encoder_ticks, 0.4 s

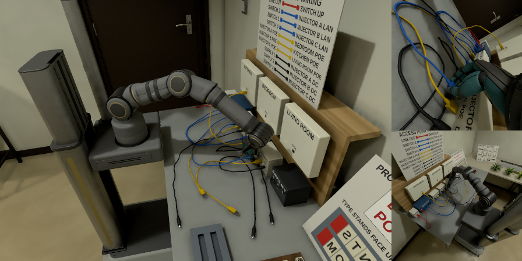R joints 19 63 -21 62 -126 -84 33, 519 -161 792, 14 1 -99, -4 100 1, 10, tips 13 26 104, 20 50 105, 6 48 106. Torso joints 498. Base. Camera 229 -864 1455, 9 81 -58, 98 -16 -7
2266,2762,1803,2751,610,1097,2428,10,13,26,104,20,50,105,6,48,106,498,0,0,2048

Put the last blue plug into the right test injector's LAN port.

2268,2779,1805,2717,612,1088,2442,0,14,35,102,19,45,103,5,43,104,498,0,0,2048
